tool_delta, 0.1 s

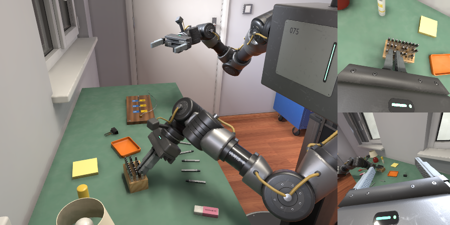R -18 230 1039, -59 7 -80, -80 -4 59, 110. L -77 475 576, -64 73 -24, -35 0 94, 7. Camera 527, 0 45 89, 100 1 0

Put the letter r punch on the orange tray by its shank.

R500500500 L500500500500500500493
